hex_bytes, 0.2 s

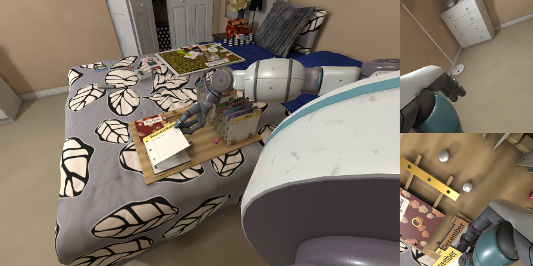R -87 499 537, -87 25 -42, 23 97 9, 0, tips 21 49 153, 33 67 154, 9 68 154. L -712 224 -62, 0 100 0, 87 0 -50, 119, tips 22 14 152, 30 -130 154, 6 -130 154. Base. Head -60 45. Camera 1298, 0 71 71, 100 0 0

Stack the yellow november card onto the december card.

7FF83380B80183880EFF0800800800800800800800800800800800800800800800000800800800800800800800800800800800800800800
